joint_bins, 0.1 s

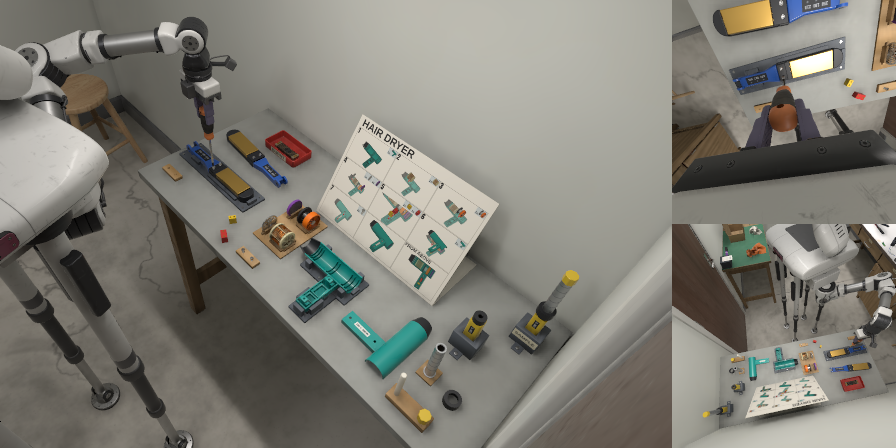R joints -58 114 70 109 60 99 -40, 652 -26 219, 0 0 -100, -31 -95 0, 31. Torso joints 508. Base. Camera -141 -793 1021, 60 27 -75, 48 -87 7

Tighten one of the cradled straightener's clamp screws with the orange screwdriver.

128 128 129 128 128 127 85 50 129 128 128 128
